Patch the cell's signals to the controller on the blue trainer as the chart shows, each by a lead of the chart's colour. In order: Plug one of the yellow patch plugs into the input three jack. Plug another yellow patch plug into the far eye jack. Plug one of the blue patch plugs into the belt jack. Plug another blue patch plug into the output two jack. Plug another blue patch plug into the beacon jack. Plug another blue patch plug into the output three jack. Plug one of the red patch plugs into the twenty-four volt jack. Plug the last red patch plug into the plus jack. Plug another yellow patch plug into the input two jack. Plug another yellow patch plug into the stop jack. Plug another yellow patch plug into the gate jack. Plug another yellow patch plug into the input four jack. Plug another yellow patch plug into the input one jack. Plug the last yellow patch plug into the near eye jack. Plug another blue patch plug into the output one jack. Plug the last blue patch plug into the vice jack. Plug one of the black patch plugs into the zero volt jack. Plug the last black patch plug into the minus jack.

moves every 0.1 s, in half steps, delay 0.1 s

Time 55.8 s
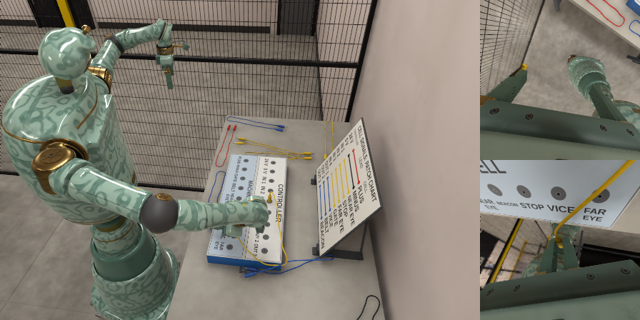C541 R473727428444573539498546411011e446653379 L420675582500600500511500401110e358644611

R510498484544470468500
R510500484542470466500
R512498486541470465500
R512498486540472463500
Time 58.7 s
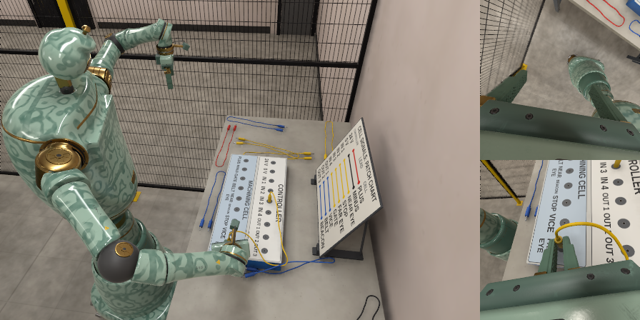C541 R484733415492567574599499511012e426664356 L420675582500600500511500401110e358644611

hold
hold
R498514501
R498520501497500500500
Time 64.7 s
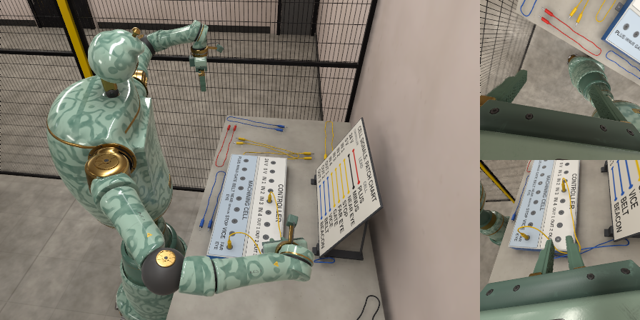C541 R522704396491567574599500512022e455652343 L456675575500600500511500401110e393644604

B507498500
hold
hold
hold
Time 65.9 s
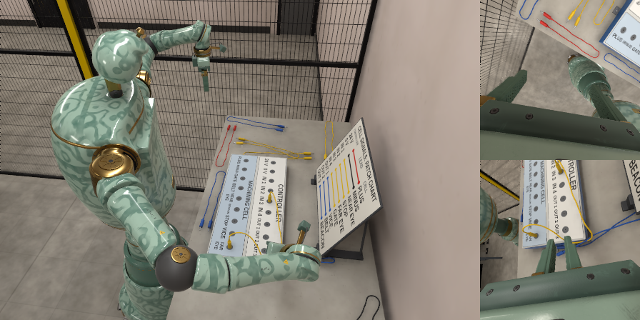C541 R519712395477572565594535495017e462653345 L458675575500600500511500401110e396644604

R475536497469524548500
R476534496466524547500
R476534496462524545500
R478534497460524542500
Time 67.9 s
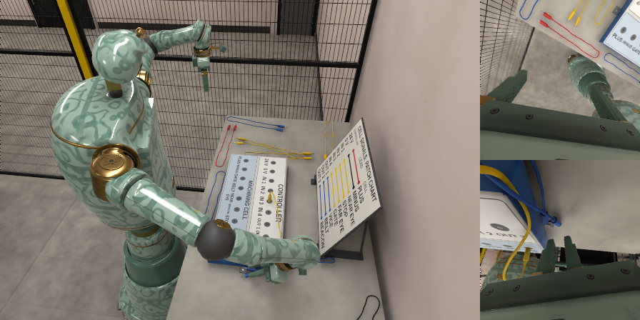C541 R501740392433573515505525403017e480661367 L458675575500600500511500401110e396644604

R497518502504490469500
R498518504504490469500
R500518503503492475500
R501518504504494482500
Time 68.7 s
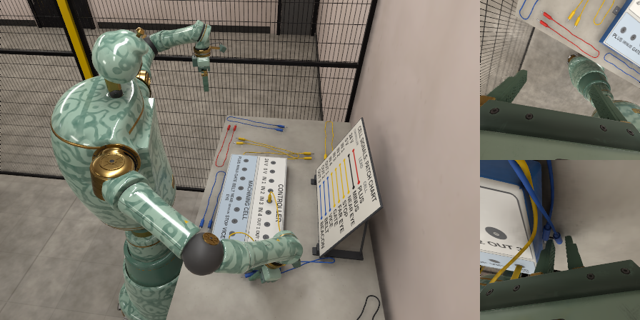C541 R501749394454588512521524405020e473660357 L458675575500600500511500401110e396644604

R500504500
R500502500
hold
hold
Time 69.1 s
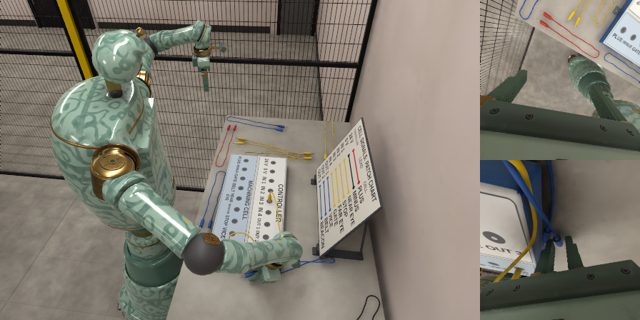C541 R501750394454588512521524405020e474661358 L458675575500600500511500401110e396644604

hold
hold
R499498498
R498498497
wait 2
R500500500
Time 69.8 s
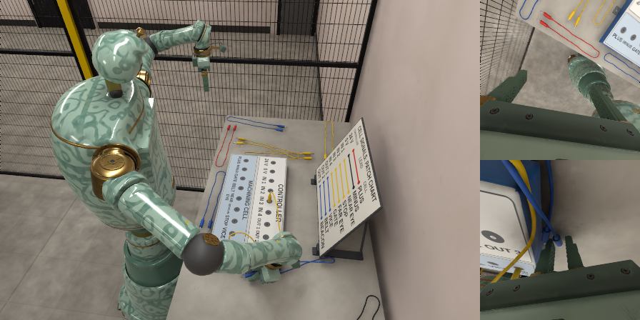C541 R501749394454588512521524405020e473661357 L458675575500600500511500401110e396644604

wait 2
R501502502500502497500
R501504502500502497480
R500502500
R500500500
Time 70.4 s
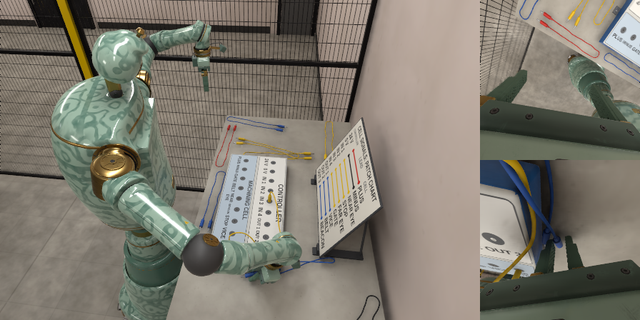C541 R501750394455588513520524405020e473661357 L458675575500600500511500401110e396644604

hold
hold
hold
hold
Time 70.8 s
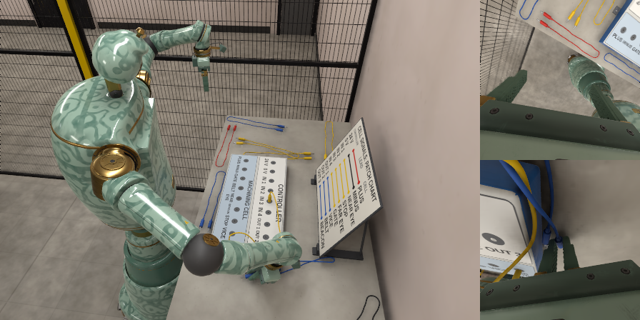C541 R501750394455588513520524405011e473661357 L458675575500600500511500401110e396644604

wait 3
R500476500
R497448500
R497416502
R495396504
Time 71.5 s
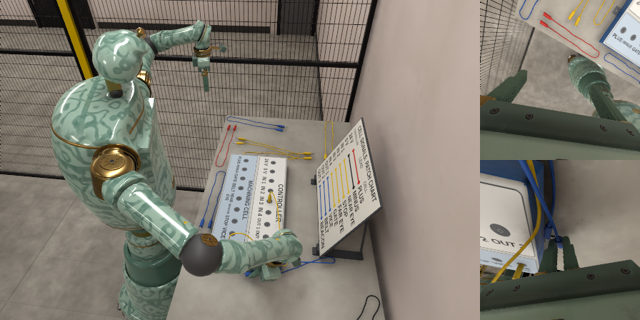C541 R501745394456589513520524405011e472658355 L458675575500600500511500401110e396644604

R495386509501498502500
R492388516502494499500
R492400535503486495500
R492416555507480489500
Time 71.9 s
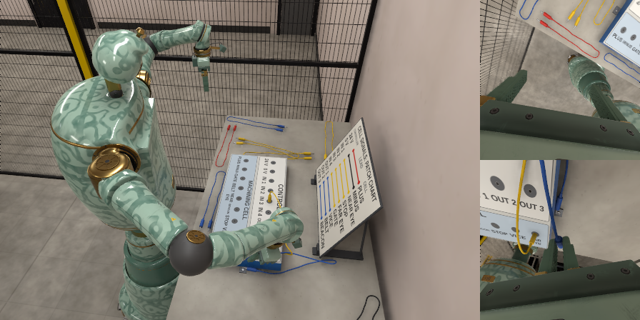C541 R500719397457590512524524406011e468645350 L458675575500600500511500401110e396644604

R491448581512470480500e509470511
R490476603518460471500e518486519
R489488611522458467500e520500522
R489492611527458466500e520508522
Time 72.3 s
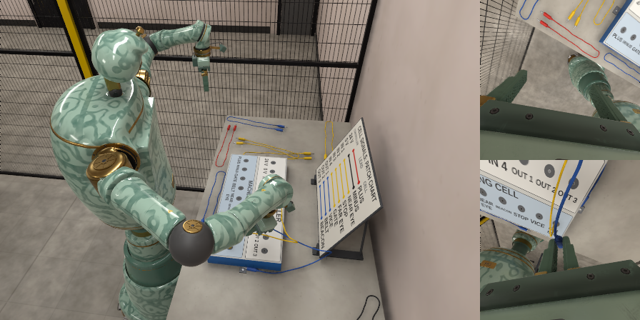C541 R498710415470595511550526418011e472641353 L458675575500600500511500401110e396644604

R492492609531460465500
R491502607532462467500
R495520606534466465500
R493536607537468466500
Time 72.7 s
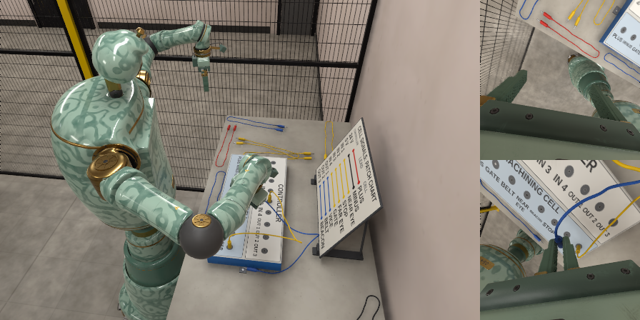C541 R496709436487596523575525438011e475643357 L458675575500600500511500401110e396644604

R492526606541468465500
R492510603541470465500
R492502603543472464500
R494504605544474465500e508552527
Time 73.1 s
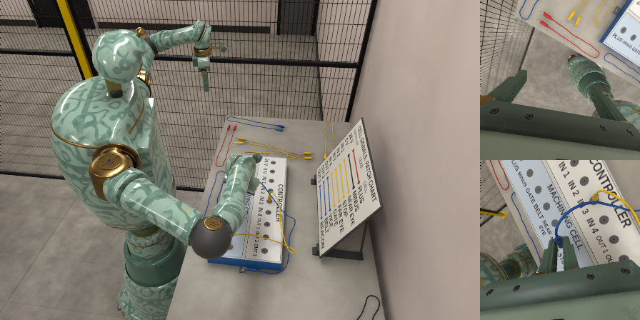C541 R495714461504587550593515467011e479655364 L458675575500600500511500401110e396644604

R494528599542478469500e505566529
R496552585537482473500
R495564558526488482500
R496562531514494492500
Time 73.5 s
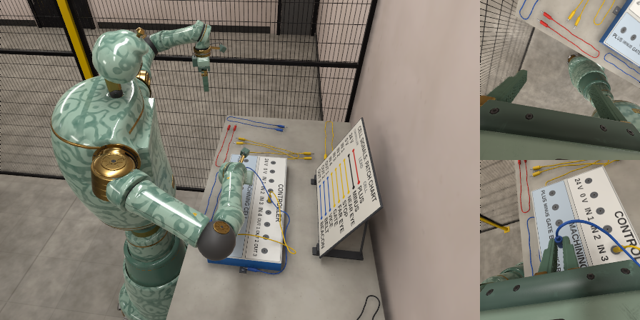C541 R494720479510570570599502483011e480666369 L458675575500600500511500401110e396644604

R499540511
R500516503502500499500
hold
R499500498
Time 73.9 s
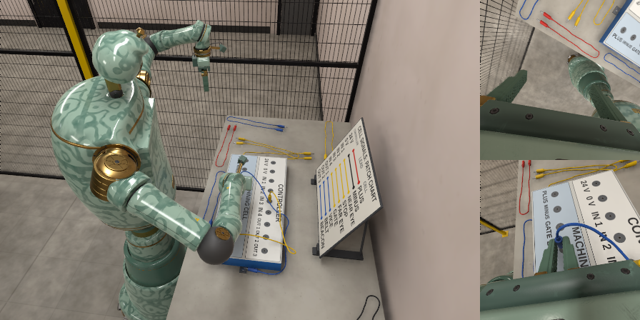C541 R494728483511565575599500486011e478674372 L458675575500600500511500401110e396644604

R499500498
R500506500502500499500
R502514503504500499500
R502516503504500499500
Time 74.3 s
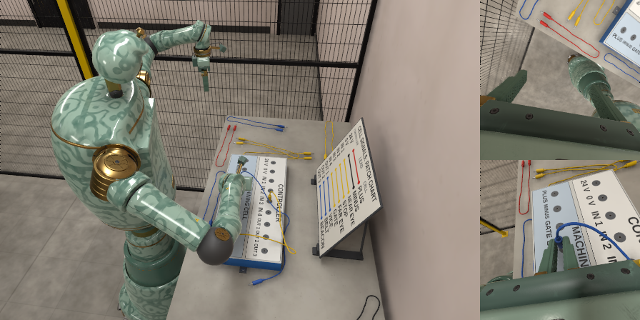C541 R494729483511565575599499486011e478675372 L458675575500600500511500401110e396644604

R500512500
R499510498
R500510500
R500510500
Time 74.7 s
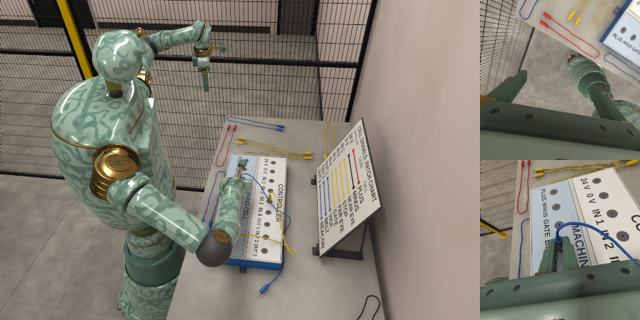C541 R494732483512564576599499486011e477677372 L458675575500600500511500401110e396644604

R497512500
hold
hold
R498506501
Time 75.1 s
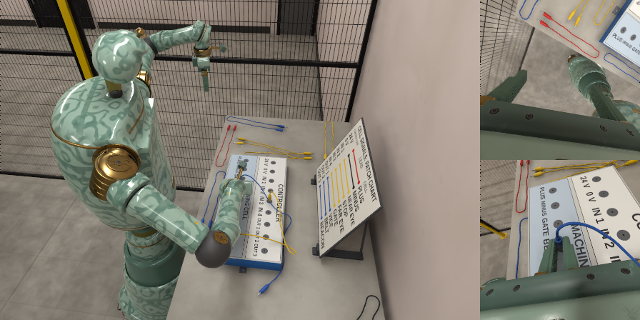C541 R494733483512563577599499485011e477678372 L458675575500600500511500401110e396644604

hold
hold
R497508500
R499516498498500501500
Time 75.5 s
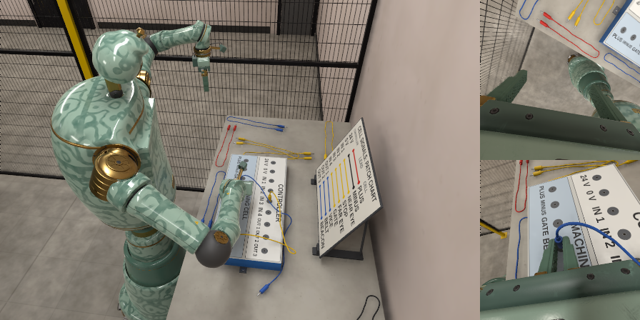C541 R494734483512563576599499485011e477678372 L458675575500600500511500401110e396644604

R499516498
hold
R499512498
hold
R499512498496500501500
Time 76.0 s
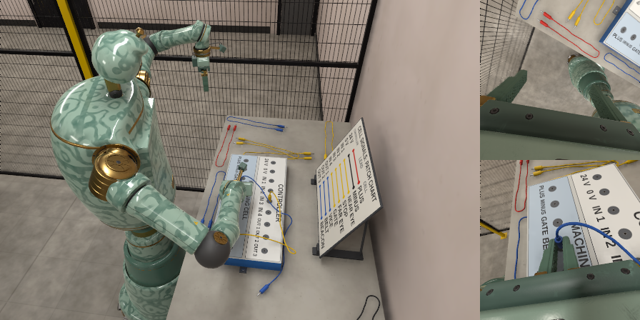C541 R494735483512563577599499486011e476679372 L458675575500600500511500401110e396644604

R499516498
R499520498494500502500
hold
hold
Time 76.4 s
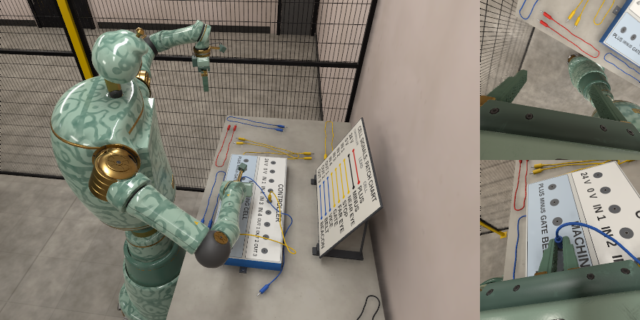C541 R494736483512564576599499486011e476679373 L458675575500600500511500401110e396644604

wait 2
R499508498498500501500
R499504498
R499500498501500502500
R499496498
hold
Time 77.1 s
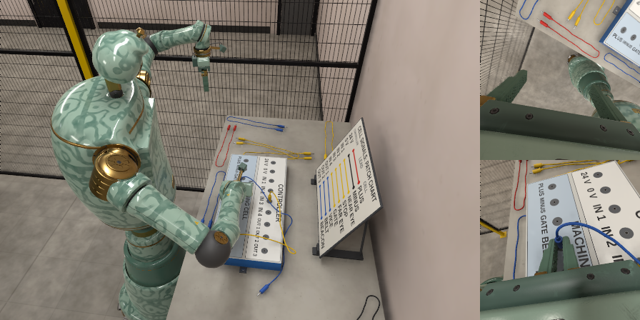C541 R494736483511563577599499486011e476679372 L458675575500600500511500401110e396644604

hold
R499498498
R499500498500500500510
hold
hold
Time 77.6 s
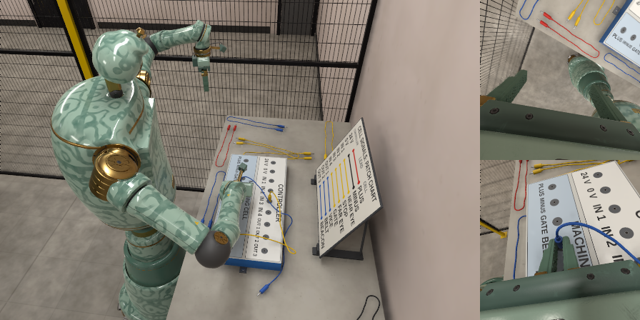C541 R494736483512563576599499486021e476679372 L458675575500600500511500401110e396644604

hold
R499494496
R497472477e499476480
R495446461e496456457
R494416464e499442457
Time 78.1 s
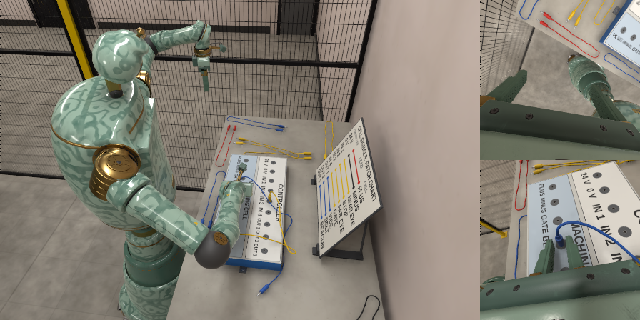C541 R494732480512563576599499486021e476674368 L458675575500600500511500401110e396644604

R495394478e504434466
R498384478498500501500e502426468
R498388466496502501500e494424464
R501408440487504503500e484422457
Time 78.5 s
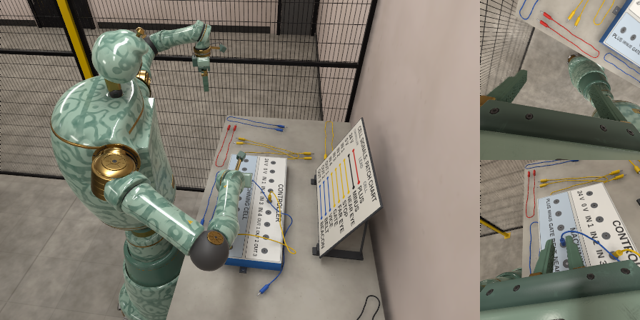C541 R494713474512564576599499485021e476663362 L458675575500600500511500401110e396644604

R507432415477506506500e474420454
R514464392461512508500
R520490380450516511500
R523500377443518515500
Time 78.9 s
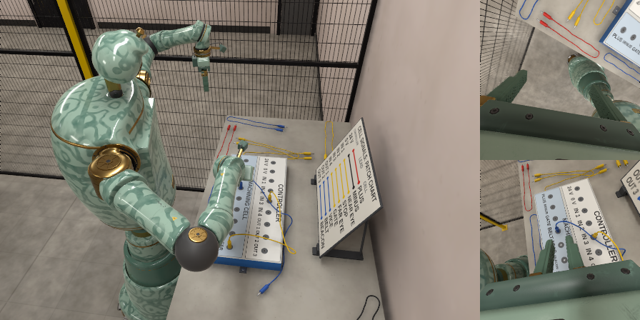C541 R495698457514576564598499480021e471647352 L458675575500600500511500401110e396644604

R524502382441520516500
R523500385441522519500
R526500388443524522500
R526500388445526524500e512456521
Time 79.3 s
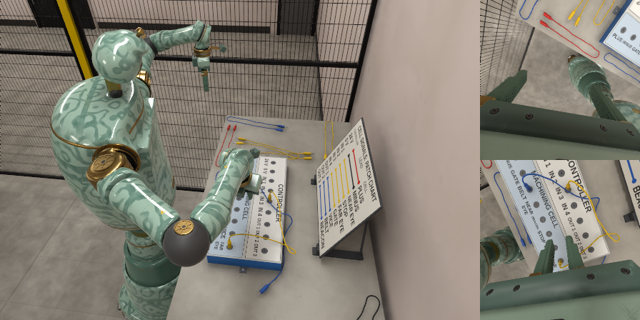C541 R500698432510596527594499466021e468637350 L458675575500600500511500401110e396644604

R527502386447526524500e514454527
R527508386450530527500e518468529
R527518389453532527500e522482531
R526540395458532528500
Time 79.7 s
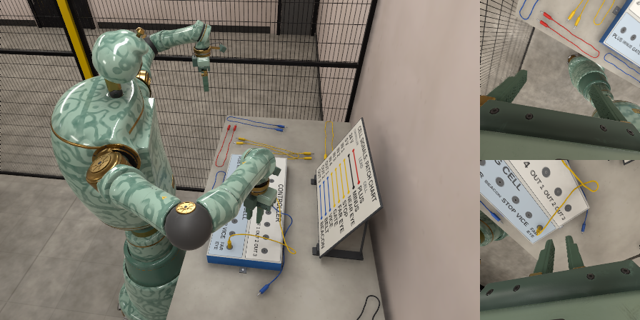C541 R505699409494599490585500448021e470629354 L458675575500600500511500401110e396644604

R525560406466532525500
R518586427475526517500
R513604449483516511500
R508614465491510507500
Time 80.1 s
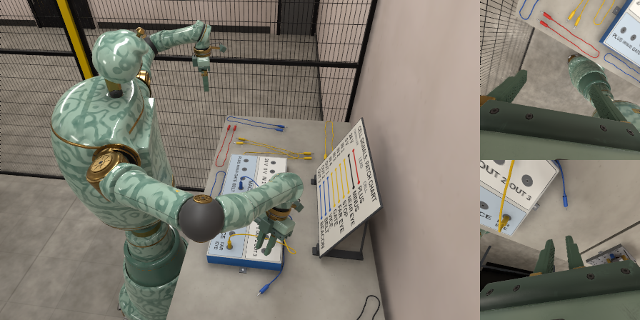C541 R510712389472592472571500430021e476633360 L458675575500600500511500401110e396644604

R506614475494506505500
R503598485
R502578493499502498500
R500544497
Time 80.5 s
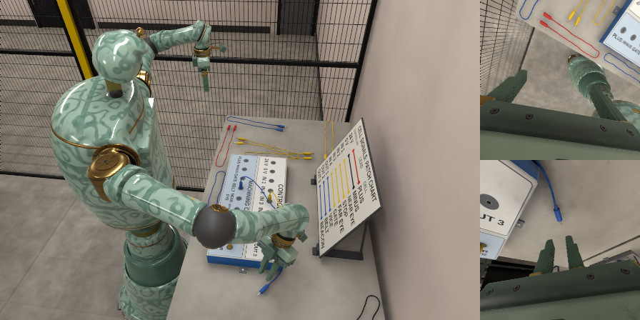C541 R512737384465588469567500426021e481650366 L458675575500600500511500401110e396644604

R499516498
hold
hold
R500514500500496500500
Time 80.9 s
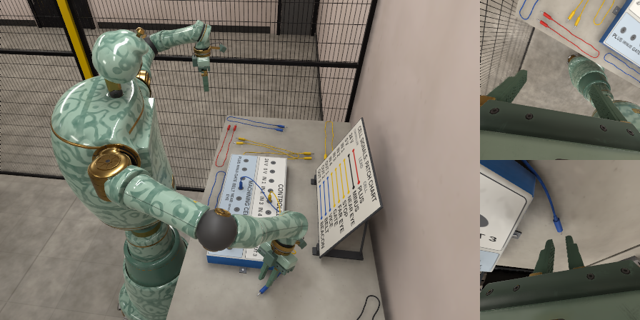C541 R512741384466589469567500426021e481651366 L458675575500600500511500401110e396644604

R499528498
R498536497500496500500
R498536497499496498500
R499530498
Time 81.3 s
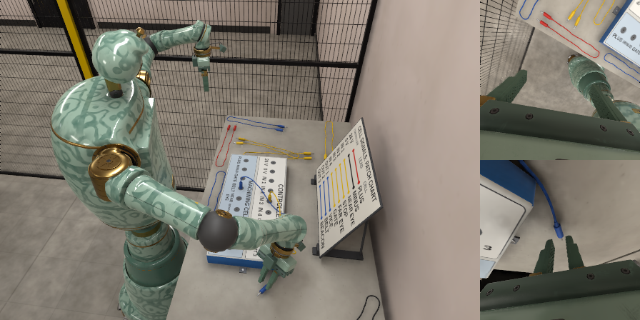C541 R512747383466589468569500428021e482655368 L458675575500600500511500401110e396644604

R500524500
R500516500
R500512500
hold
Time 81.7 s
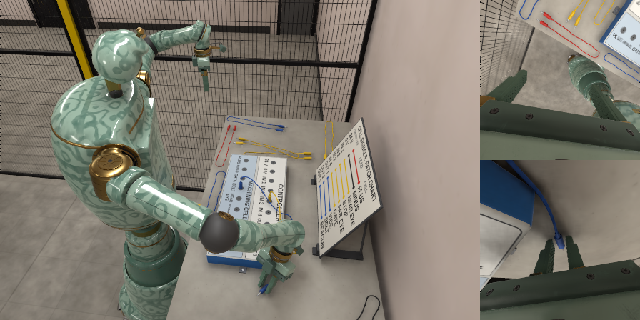C541 R512751383467589467569499428021e482658370 L458675575500600500511500401110e396644604

hold
hold
R500502500500500500479
hold
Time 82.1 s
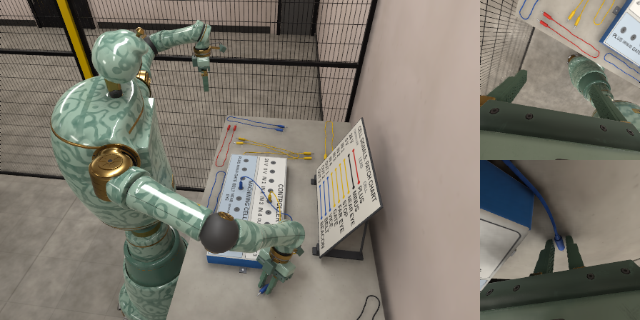C541 R512752383467589467569499428012e482658370 L458675575500600500511500401110e396644604

hold
hold
hold
hold
R500478500
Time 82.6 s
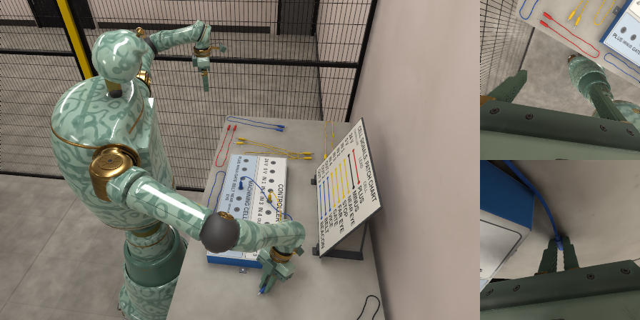C541 R512752383467588467569499428011e482658370 L458675575500600500511500401110e396644604

R500450503503498500500
R499418508507498502500
R498402514515496506500
R500412526532492511500
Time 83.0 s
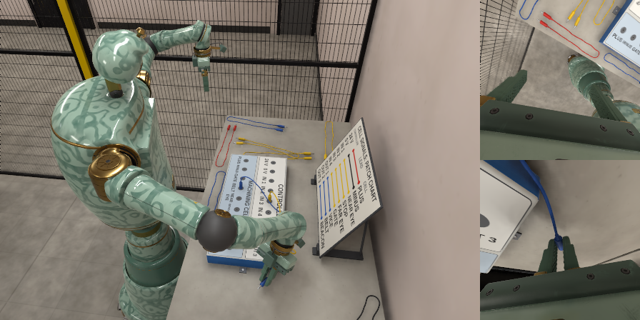C541 R512739384467590470571502429011e481651366 L458675575500600500511500401110e396644604

R502436534546486512500
R501460537553484512500
R503470539557486508500
R503472539559486504500
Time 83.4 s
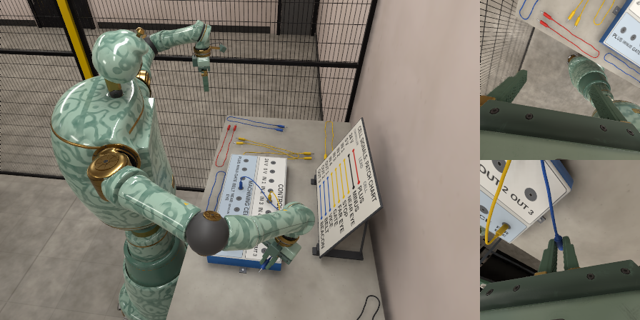C541 R512727392462592497576529442011e477645360 L458675575500600500511500401110e396644604

R503470539558488500500
R501470540559490494500
R502472542560492488500
R502476542558494482500
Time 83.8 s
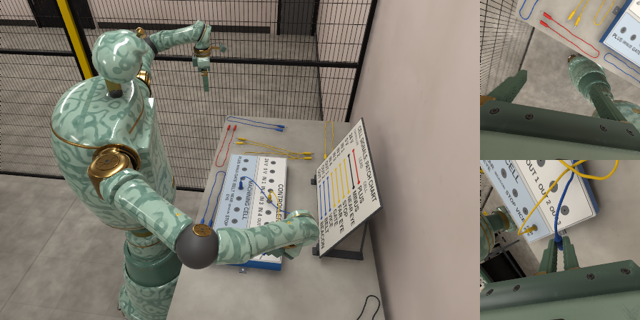C541 R513720400463587532582547467011e472648354 L458675575500600500511500401110e396644604

R504480543554496478500
R505486545553498473500
R503494546552502469500
R503498546547506463500
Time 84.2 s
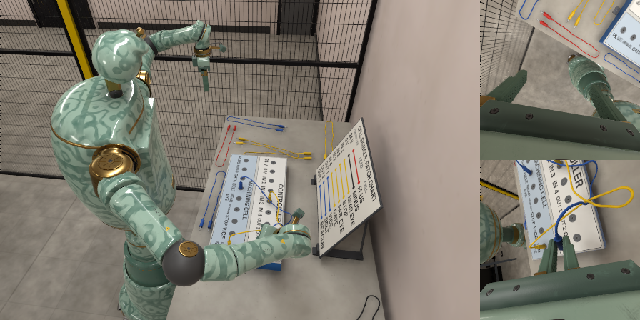C541 R514717409475573563590541488011e465653347 L458675575500600500511500401110e396644604

R502500547543508458500
R503518549538512455500
R503540549532514454500
R501554537524512463500
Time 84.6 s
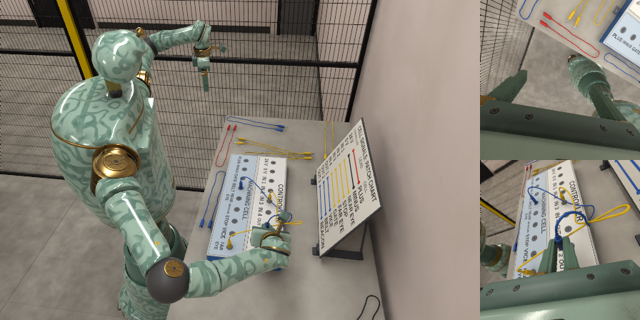C541 R515719419500555583599514490011e457660342 L458675575500600500511500401110e396644604

R500556526513508474500
R500540513506506488500
hold
R498502501
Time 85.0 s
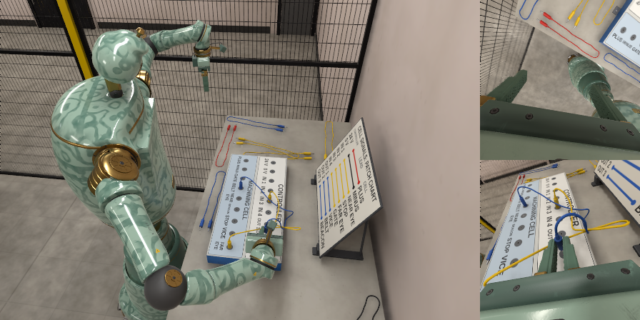C541 R516728424513547588599500486011e453669342 L458675575500600500511500401110e396644604

hold
hold
hold
R501508502e509500505
R502518503
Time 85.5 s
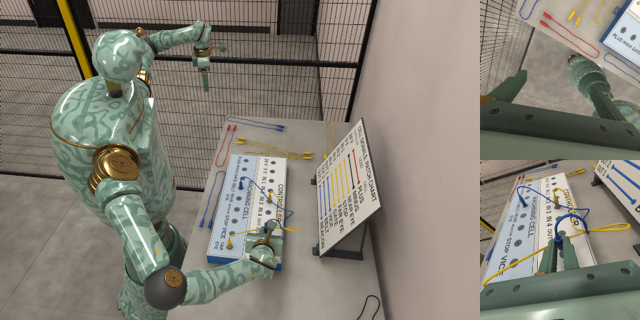C541 R516729424513547587599499486011e454669343 L458675575500600500511500401110e396644604

R501518504
R498512501
R499510498
R500510500
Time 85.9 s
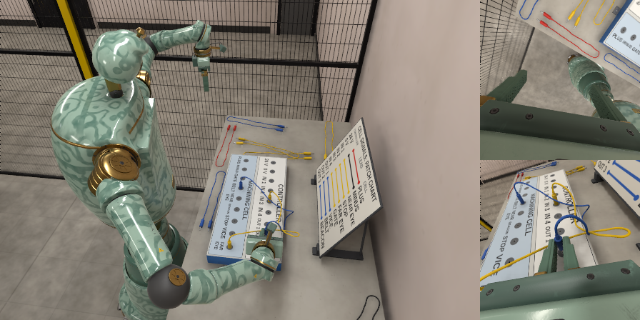C541 R516732425513547587599500486011e455670343 L458675575500600500511500401110e396644604

R500510500
R500510500
hold
hold
